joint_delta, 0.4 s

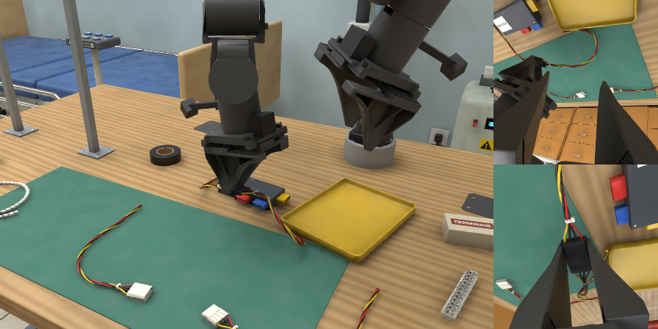R joints 38 18 95 58 81 -46, 346 -84 65, 2 21 -98, -100 9 0, 23. L joints 35 -2 95 64 77 3, 290 89 176, 17 -40 -90, 59 78 -24, 50. Camera 805 279 393, -72 -53 -45, -59 81 0

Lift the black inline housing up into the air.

R431329651323323359490 L424367678256353185500
